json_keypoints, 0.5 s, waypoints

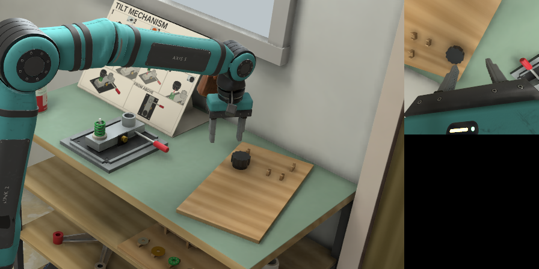R 681 -233 97, 7 2 -100, -71 70 -4, 63. Camera -688 -955 962, 75 44 -49, 55 -83 10
{"arm": {"points": [672.6, -235.5, 217.1, 710.7, -262.1, 99.0, 651.6, -204.1, 95.9]}}

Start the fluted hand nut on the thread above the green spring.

{"arm": {"points": [706.3, -275.5, 191.6, 738.4, -301.4, 71.5, 674.3, -248.9, 71.7]}}
